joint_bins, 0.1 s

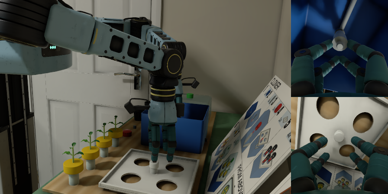R joints 91 47 -107 95 -91 74 124, 496 -220 941, 0 0 -100, -25 97 0, 43, tips 19 -30 131, 19 29 131, -19 29 131, -19 -29 131. L joints 90 18 -104 82 -89 76 -12, 504 46 953, 2 0 -100, 24 -97 0, 22, tips 19 20 130, 19 -18 130, -19 -5 130, -19 5 130. Torso joints 764. Base. Camera 554 -832 1219, -16 96 -22, 99 17 3

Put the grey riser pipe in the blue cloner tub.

128 128 128 128 128 128 128 99 128 128 128 128 128 128 128 128 128 128 128 128 127 131 129 128 128 128 82 15 128 128 128 128 128 128 128 128 128 128 128 128 128 128 128 128
